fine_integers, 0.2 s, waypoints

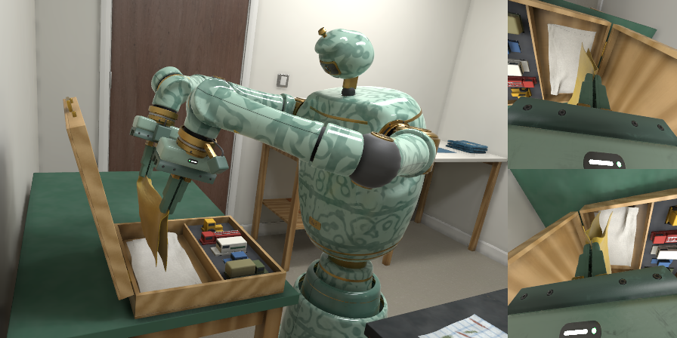R 666 -14 186, 27 16 -95, -96 1 -27, 2. L 668 198 186, 27 -15 -95, 96 0 27, 2. Base. Camera 858 867 464, -46 -85 -26, -89 44 12
66555,-1362,18607,-20174,19855,-1217,228,66800,19760,18613,20238,19878,1257,232,0,0,0

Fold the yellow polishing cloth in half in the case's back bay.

66933,596,18526,-20127,19807,-1247,358,67158,21813,18531,20248,19895,1311,356,-2,12,-1
